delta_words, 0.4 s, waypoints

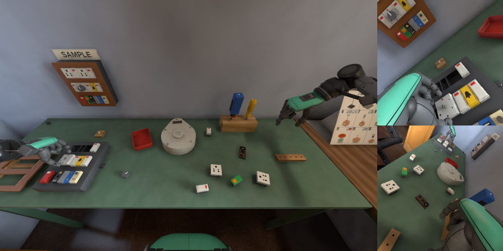R 421 365 388, 2 100 -2, -100 2 9, 43, tips 15 7 125, 15 87 125, 7 44 74, -10 40 66, -22 39 59. L -520 457 284, 2 100 0, 0 0 -100, 29, tips 15 -16 124, 15 -77 126, 6 -43 74, -10 -40 65, -21 -39 60. Base. Head 0 38. Camera 536, 0 70 72, 100 0 0

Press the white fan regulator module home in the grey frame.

R right 0 close 1t500500500i500500500m500500500r500501499l500500500 L up 1 close 15t500490500i500511500m500500500r500500501l501500500 B500500500
